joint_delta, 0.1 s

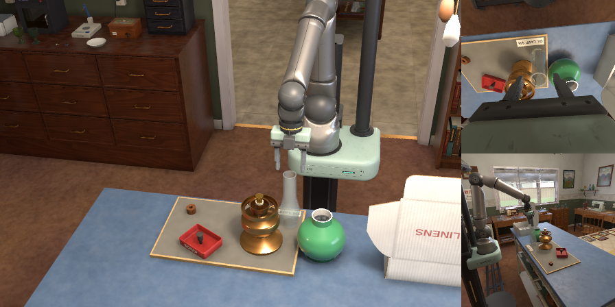R joints 3 -1 -5 121 1 53 -8, 428 -51 228, 14 0 -99, 1 100 0, 62. Torso joints 532. Camera 1695 131 1184, -79 -22 -58, -23 97 -7

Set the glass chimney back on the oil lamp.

R500529500503504467498500
